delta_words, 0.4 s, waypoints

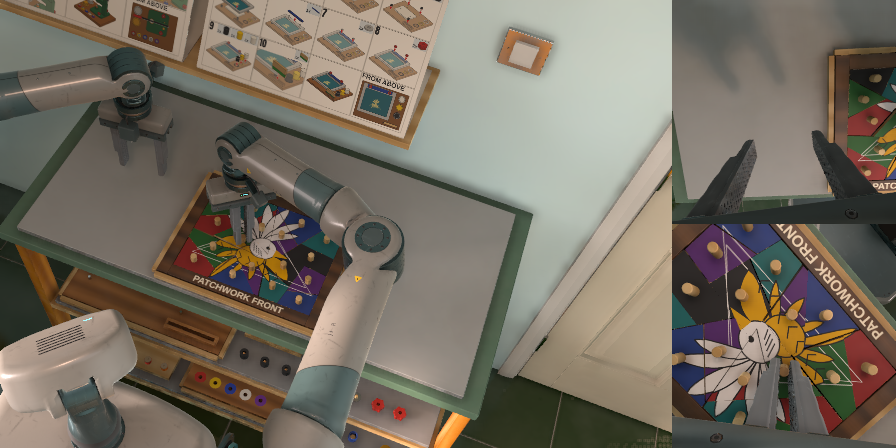R -55 1401 882, 3 99 -13, -94 -1 -33, 11. L -262 1302 981, 0 100 0, 97 0 -25, 70. Base. Camera 1451, 8 83 55, 100 -10 0

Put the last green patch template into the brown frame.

R left 2 down 4 away 1 tipnear 3 tipright 2 open 12 L right 0 B500500500
